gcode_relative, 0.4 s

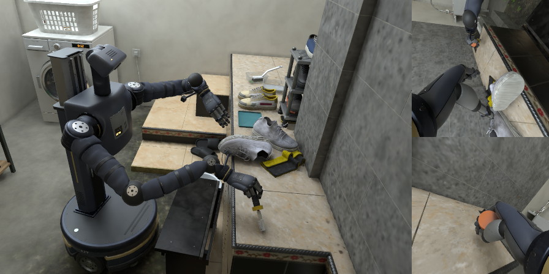R 798 -140 745, 58 3 -81, 79 -26 55, 0, tips 15 42 122, 23 53 124, 6 49 120, -10 43 56, -22 42 50. L 553 199 870, 62 29 -73, -42 91 1, 96, tips 15 12 123, 21 -106 124, 4 -107 125, -12 -107 122, -27 -101 104. Base. Camera 827 -1069 1564, -22 82 -53, 95 30 6

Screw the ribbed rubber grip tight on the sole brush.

T1 G91 G1 X-8.4 Y0.0 Z-11.5 A-11.4 B11.8 C10.0 S0.2
